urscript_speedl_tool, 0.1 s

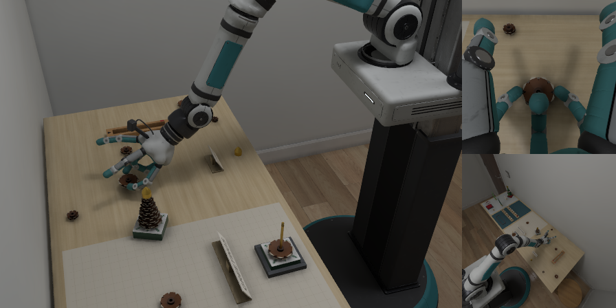R -271 847 1026, -74 63 -25, 29 63 72, 83, tips 0 -95 145, 104 -33 136, 19 27 147, 12 -17 94, -34 -11 147. Base. Camera 891, 0 60 80, 100 0 0

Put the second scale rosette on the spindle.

speedl(in_tool([-0.026, -0.163, -0.147, 0.06, -0.07, -0.08]), a=5)
rq_move(120)
set_thumb([0.000, 0.000, 0.000])
set_index([0.000, 0.000, 0.000])
set_middle([0.000, 0.000, 0.000])
set_ring([0.000, 0.000, 0.000])
set_little([0.000, 0.000, 0.000])
set_base([0.000, 0.000, 0.00])
